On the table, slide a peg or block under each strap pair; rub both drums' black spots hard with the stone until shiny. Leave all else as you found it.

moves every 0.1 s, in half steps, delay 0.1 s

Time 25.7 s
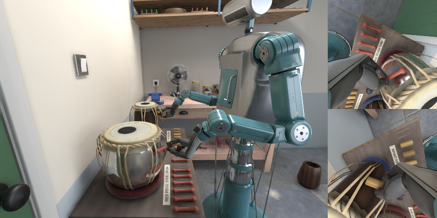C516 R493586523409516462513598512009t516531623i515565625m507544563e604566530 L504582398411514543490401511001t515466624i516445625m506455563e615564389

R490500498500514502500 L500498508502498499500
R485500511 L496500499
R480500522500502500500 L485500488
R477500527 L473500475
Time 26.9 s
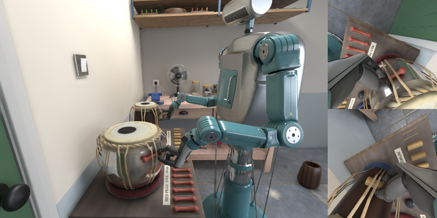C516 R487595529406516469513599511009t516531623i515564626m507544563e600566531 L492587387411513543490401510001t515466624i516445625m506455563e604563384

R500512498 L502532500
Ri501492498 L502522500
Rt500509498i501491498 L500512500
R498500500t500511497i502490497
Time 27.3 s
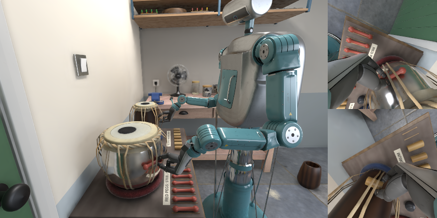C516 R487597529406516469513599511008t516531623i515564625m507544563e600566531 L493593387411513543490401510001t515466624i516445625m506455563e604564385

Rt500512497i502488497
Rt500514496i502487496 L500500500
Ri502486496
Rt500507498i501493498 Lt501492498i501508498
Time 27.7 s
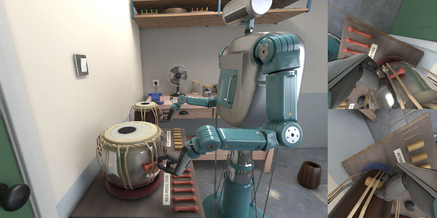C516 R487597529406516469513599511008t516532623i515564625m507544563e600566531 L493593387411513543490401510001t515466624i516445625m506455563e604564385

Rt500499500i501500500 L500502500t501500500i500501500
R498502500i500501500 Lt500501500i500499500
Rt500498500i500502500 Lt500502500i500499499
Rt500498500i500502500 Li500498499
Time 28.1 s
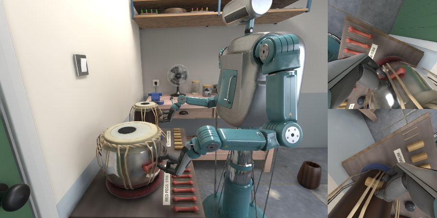C516 R487597529406516469513599511010t516530624i515565626m507544563e600566531 L493593387411513543490401510004t515468624i516444626m506455563e604564385

Rt500497500i500503500 Lt500502500i500497500
Rt500495500i500503500 Lt500505500i499492500m500501504
Rt500495500
Rt500495501 Lt500501500m500502505
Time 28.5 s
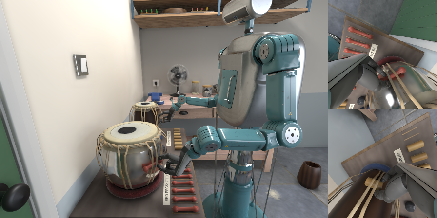C516 R487598529406516469513599511015t516527623i515569626m507544563e600566531 L493594387411513543490401510011t515473624i515437625m506456566e604564385

Rt500495501i500501500 Lm500500506
R510498501502500500500 L511498499498500501500t500498500
R529498501504500501500 L531496500m500500503e534496494
R550502484512500503500t500499500m500499503 L548492523490502506500m500500502
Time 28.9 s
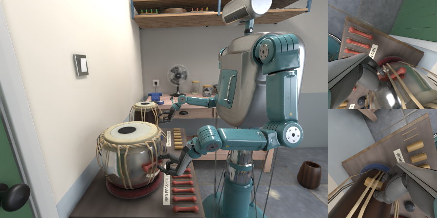C516 R489598529406516469513598512019t516523624i515570626m507544563e603566531 L495593387410513542490401511011t515472624i515435625m507457571e607563385

R560502449525498506500t500501500m500500506e569498458 L557486560479504509500m500500502
R553502421531498510500t500501500m500499507e564496452 L551482591474506514500m500500502e568500542
R532500409531500510500m500500506e541496461 L539478607471506515500m500499502e555500553
R506500413523500508500m500500502e508498475 L519480604476504512500e532504570
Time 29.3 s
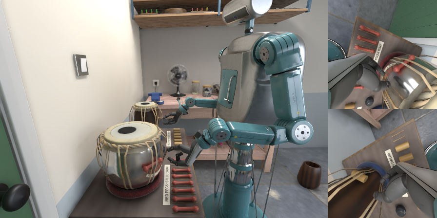C516 R500598516405517472507595531018t516524624i515570626m507543571e615566523 L506590404411513543499404528010t515471624i515435625m507457574e620563393

R482500432m500500502e481502487 L499486595486502507500e507506578
R467500461504498501500t500499501m500500502e462504503 L480494569495502503500e484506556
R460502486e455504513 L466500535e466508526
R469502509m500500502e467504514 L468502498
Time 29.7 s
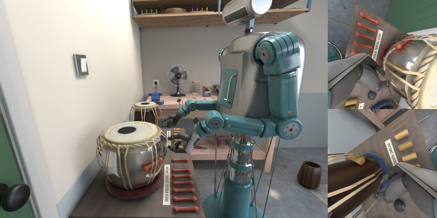C516 R494598506405516472505593536019t516523625i515570626m507543573e608566522 L503588418411513543503406534011t515471624i515435625m507456574e618565405

R485500525500498500500e487502517 L483500469500500500500
R498500539500496500500 L498500452
R503498546500494500500 L500500442
R498498555500494500500 L496500441
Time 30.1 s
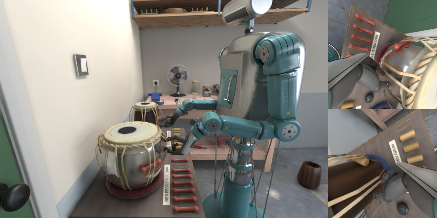C516 R493598511406516469505593535019t516523625i514569625m507543574e607566527 L501588411411513544503406533010t515471624i515436625m507456574e616565399

R492500562502494500500i501501500 L490500435
R488500561504492501500 L486500434e491494448
R486498556504492501500i501502500 L482500433e484492448
R479498557504494501500 L478500434i500496501e481494460
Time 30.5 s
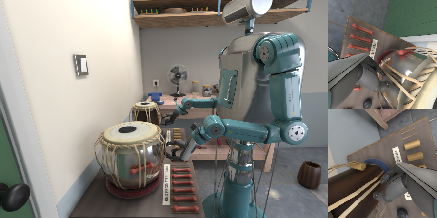C516 R492598521408517464503594535018t516523625i514569625m507543574e606565538 L499588399411513544503406533009t515471624i515437625m507456574e614564390

R479498550503494503500e485494535 L474500442e476496473
R477496550503496503500i502503501e485496519 L473500446i500496501
R477498540i502503501e484498506 L472500456
R482498530i502504501e487500503 L480500464i500496501
